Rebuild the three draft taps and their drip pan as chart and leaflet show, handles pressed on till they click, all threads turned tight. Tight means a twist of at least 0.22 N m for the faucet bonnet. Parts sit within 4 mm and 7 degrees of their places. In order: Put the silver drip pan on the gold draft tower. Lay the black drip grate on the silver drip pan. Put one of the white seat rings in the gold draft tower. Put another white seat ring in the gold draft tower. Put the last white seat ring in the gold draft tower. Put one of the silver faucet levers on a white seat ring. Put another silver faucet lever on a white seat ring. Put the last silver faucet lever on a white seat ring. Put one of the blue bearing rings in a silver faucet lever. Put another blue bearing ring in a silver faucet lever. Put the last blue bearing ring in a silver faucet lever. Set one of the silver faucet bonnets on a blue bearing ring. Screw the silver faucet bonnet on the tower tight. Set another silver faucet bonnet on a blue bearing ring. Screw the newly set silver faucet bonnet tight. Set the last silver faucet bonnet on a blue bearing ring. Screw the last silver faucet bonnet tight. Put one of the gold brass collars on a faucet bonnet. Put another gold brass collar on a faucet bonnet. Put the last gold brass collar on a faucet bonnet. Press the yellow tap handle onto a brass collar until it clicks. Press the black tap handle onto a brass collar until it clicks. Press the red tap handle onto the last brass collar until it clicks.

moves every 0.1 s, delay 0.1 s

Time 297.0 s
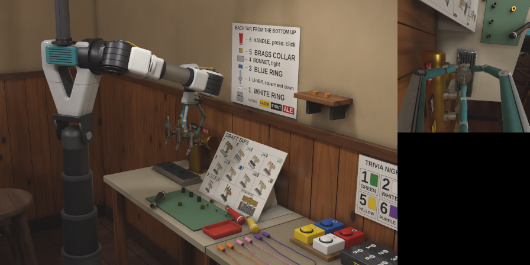C515 R488665860500600500402500479047t500470700i526515699m474515700e506590770

R498499499500435500500
R499498499500435500500t500503500i498499500m503499500
R499498499500435500500t500505500i496498500m505498500
R499499499500439500500t500505500i496498500m505497500
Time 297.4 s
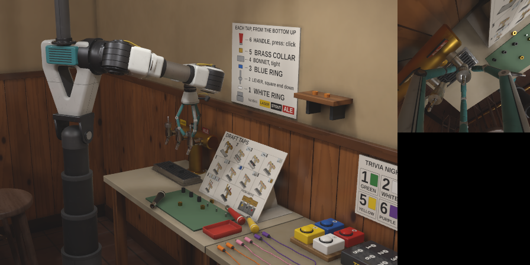C515 R488665860500600499445500416044t500472700i525514699m475514700e507587771

R499499500500457500500t500505500i496498500m505497500
R498499499500477500500t500505500i496498500m505497500
Rt500501500i496498500m501500499
Rt500501500i499500500m503500499
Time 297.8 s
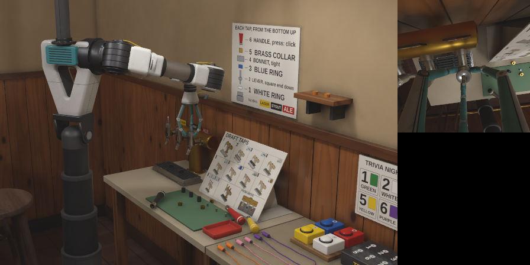C515 R488665860500600500489500401035t500476700i521512700m478511700e507585771

R499499499t500513496i485491495m517491494
Rt500526491i472484488m532483487
Ri472483488
Rm531483487
